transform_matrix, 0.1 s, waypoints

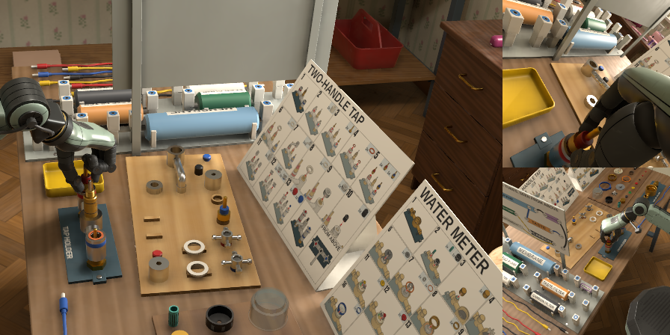R 441 211 98, 4 4 -100, 70 72 5, 10, tips 18 35 149, 22 75 150, 8 54 84, -13 50 74. Base. Camera 620 -978 929, 10 83 -55, 99 -6 9
matrix: -0.716 0.697 0.037 0.441 0.698 0.715 0.040 0.211 0.001 0.054 -0.999 0.098; gripper: 0.010; thumb: 0.018 0.035 0.149; index: 0.022 0.075 0.150; middle: 0.008 0.054 0.084; ring: -0.013 0.050 0.074
base: 0.000 0.000 0.000

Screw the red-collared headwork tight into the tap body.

matrix: -0.716 0.697 0.036 0.438 0.698 0.715 0.040 0.212 0.002 0.054 -0.999 0.097; gripper: 0.016; thumb: 0.018 0.031 0.148; index: 0.023 0.079 0.149; middle: 0.009 0.054 0.083; ring: -0.013 0.050 0.073
base: -0.001 0.000 0.000
